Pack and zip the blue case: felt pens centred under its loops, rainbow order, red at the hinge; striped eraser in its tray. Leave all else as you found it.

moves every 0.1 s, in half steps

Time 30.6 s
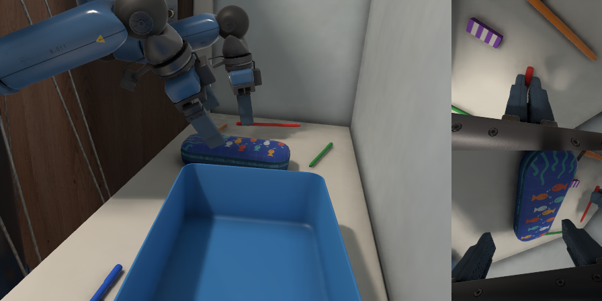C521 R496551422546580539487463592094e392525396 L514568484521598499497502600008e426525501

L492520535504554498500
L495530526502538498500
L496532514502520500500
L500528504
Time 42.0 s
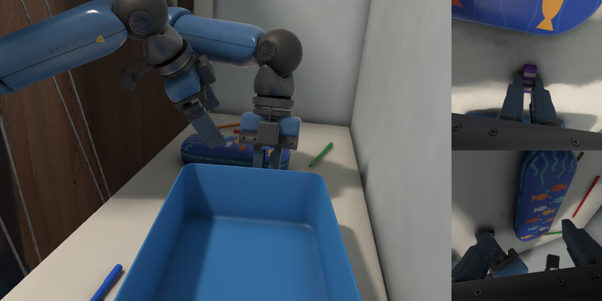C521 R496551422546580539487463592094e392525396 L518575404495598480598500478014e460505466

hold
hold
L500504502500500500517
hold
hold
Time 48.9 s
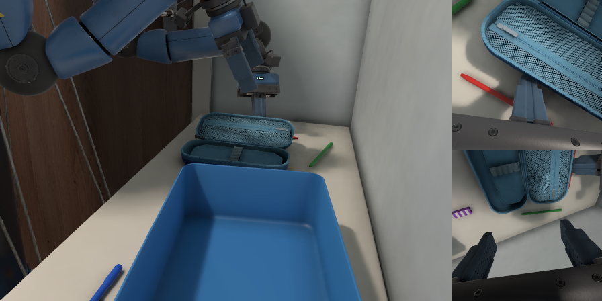C521 R514532434543588519517472594083e425524403 L521570479508588454402500483000e436524504

R540506394497504510460 L497466530
R540506398503502506460 L497456506509502495532
R539510402511500507468 L493462471521510488500
R534520413515500508500 L485478438532516486500
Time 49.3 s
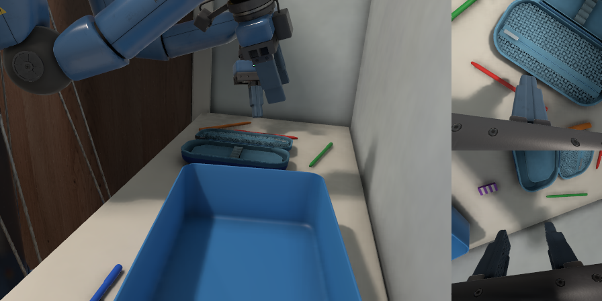C521 R523533412537591522520470593043e433522397 L519563480512592462402506482000e434524504

R526532432513500506500 L481492417540520482500
R517538458510500503500 L476500407544524487500
R508538481506500503500 L471500404540524499500
R503528494 L470494406536522506500
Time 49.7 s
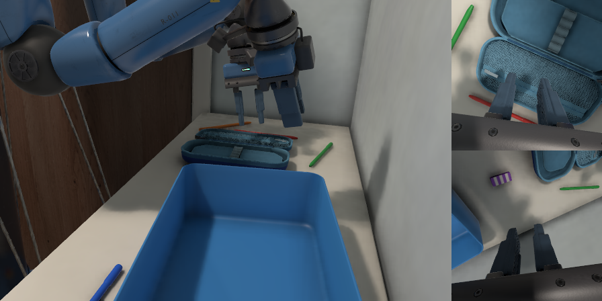C521 R527541401533590529520463591022e435521393 L514562460516598490401516503032e433524496

R500514500 L470490410533522512500
L469488416529518513500
L472490428523514513500
L478496445517510512500
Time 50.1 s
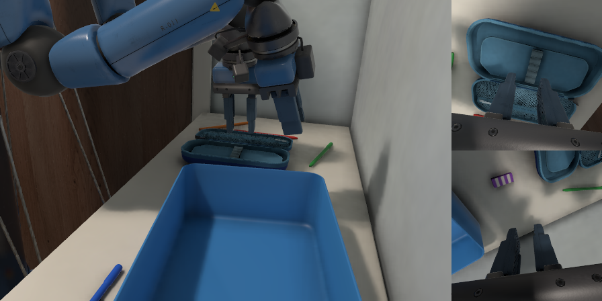C521 R527543401533590529521463591022e434521393 L508560441507599511402505520032e442519483

L484506464511506507500
L490508481506502505500
L497504492
hold
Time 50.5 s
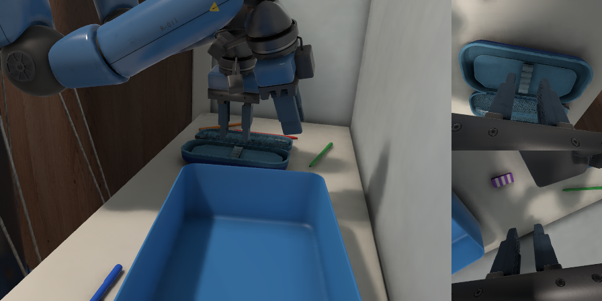C521 R527543401533590529521463591022e434521393 L505561436504598517402500522032e444517478

hold
hold
hold
R498498500
R498496502
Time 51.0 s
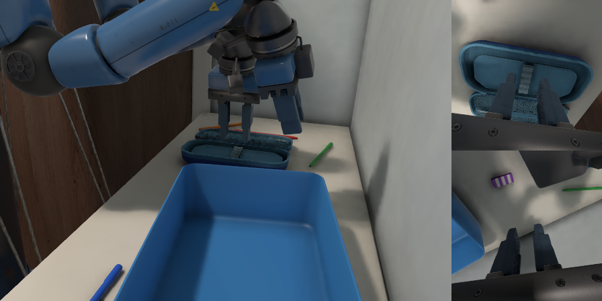C521 R527543401533590529521463591022e434521393 L505561436503599517402500522032e444517478

R498496502
hold
hold
L501518506
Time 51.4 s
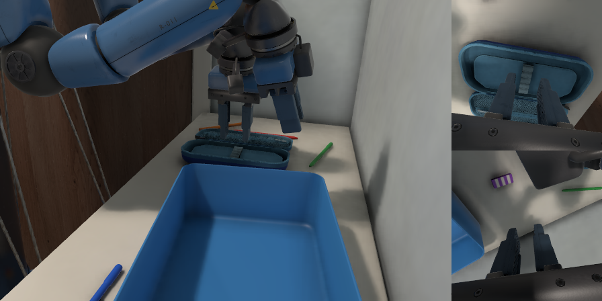C521 R527543401533590529521463591022e434521393 L505561436503599516402500522032e444517478

L501536510
L501544512
L501546510500498500500
L501540508
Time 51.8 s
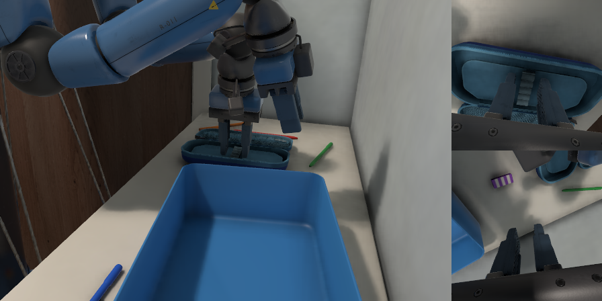C521 R527543401533590529521463591022e434521393 L506572438503599517402499521032e443518480

L501530506498500500468
L500516504
hold
hold
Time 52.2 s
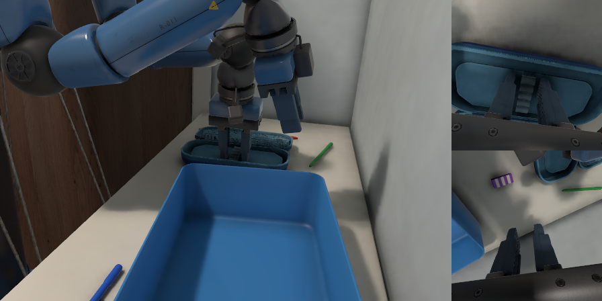C521 R527543401533590529521463591022e434521393 L506575439503599516402500521025e442519481

hold
hold
L500498498498500500500
L500492498484500502500
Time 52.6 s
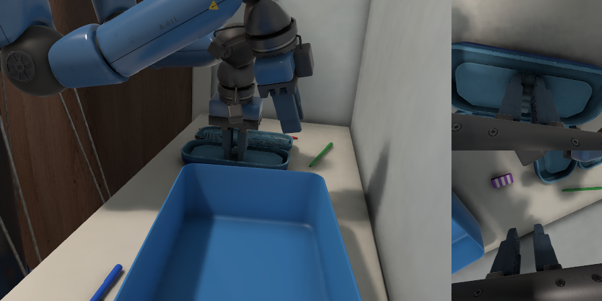C521 R527543401533590529521463591022e434521393 L506574439503599514402500522018e442519481

L500484498467500506500
L500478498455500509500
L498476500450500512500
L500476502448500512500
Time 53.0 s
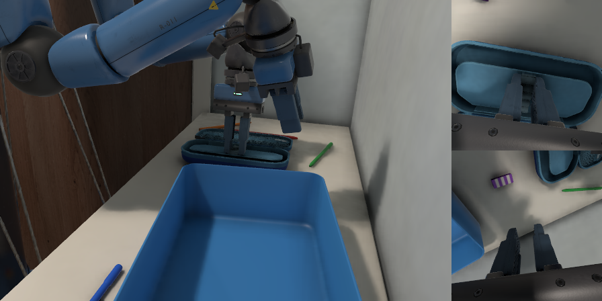C521 R527543401533590529521463591022e434521393 L506569439495598479402500521018e440521489

R500500502 L502476502449500510500
R500504516 L501476506449500510500
R500508536 L501476508448500512500
R499510560498498500500 L501478510446500512500
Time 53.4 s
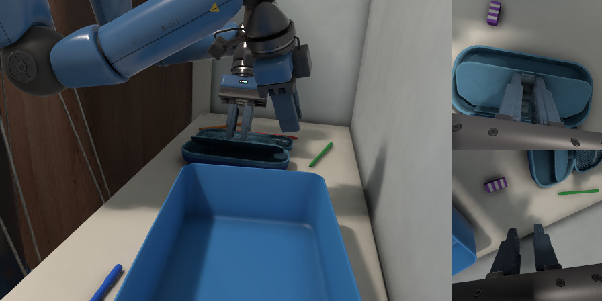C521 R527544405533590529521463591022e434521394 L506565440488584446402500521018e437523496

R501510581 L501480512446500512500
R502512593 L502482514448500512500
R501516599 L502484516450500510500
R503524595502500500500 L502488516455500509500
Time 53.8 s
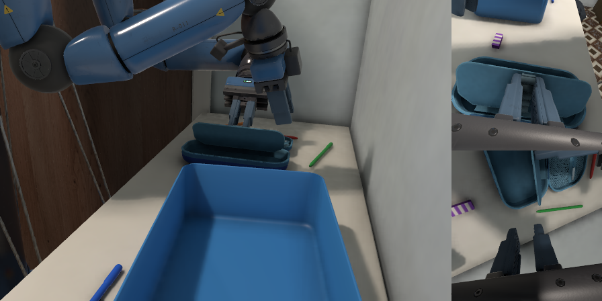C521 R527547428533590529520464591022e433522400 L507560444482550415402500521018e438523501

R509534582 L502490514461500510500
R516546554 L501496506477500505500
R519550528 L500500500494500501500
R517542514
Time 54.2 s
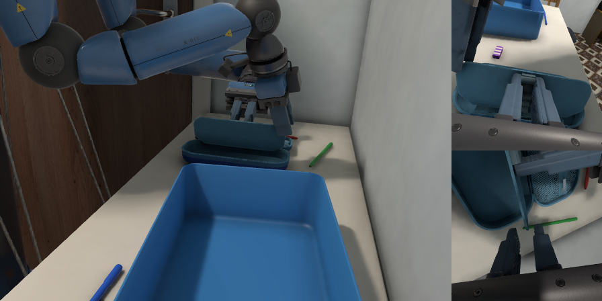C521 R531558439533590529520463591022e435521404 L507559445481536409402500521018e440522503

R511530509500500498478
R506516505
R502504500500500500500
hold
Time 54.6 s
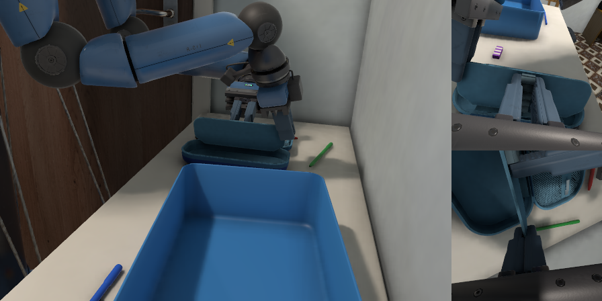C521 R532560440533590529520463591002e436521404 L507559445480537409402500521018e440522503

hold
L500502500
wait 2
L500502500500500500512
hold
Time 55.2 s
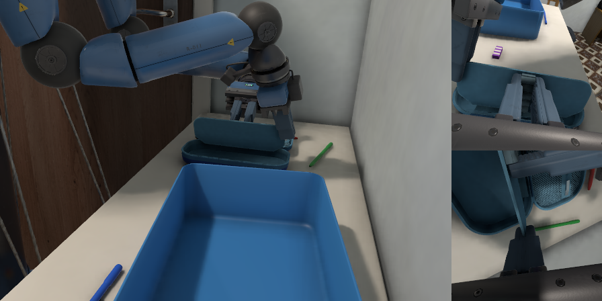C521 R532560440533590529520463591002e436521404 L507559445480537409402500521018e440522503

hold
hold
hold
hold
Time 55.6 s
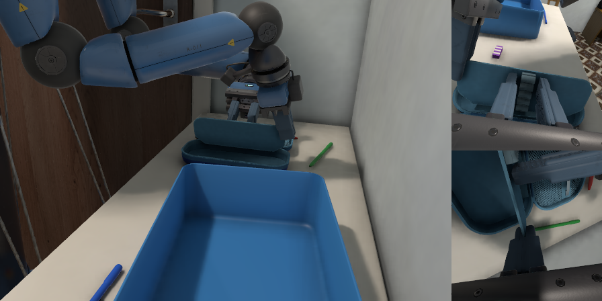C521 R532561440533590529520463591002e436521404 L507559445480537409402500521030e440522503

L501496510
R500498500 L505488529
L507486543503502492500
L506488551506506479500
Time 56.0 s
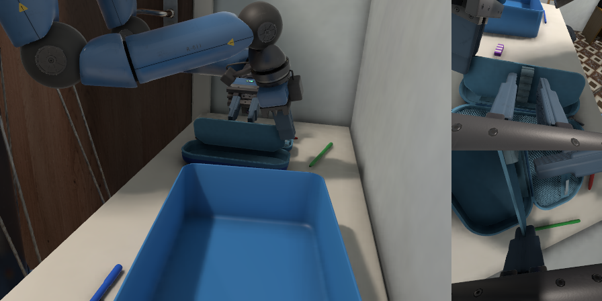C521 R532561440533590529520463591002e436521404 L508557451481538410402502522030e440522504

L502492551512512463504
L501500546520520450500
L499504542524524444500
L498506538528526445500
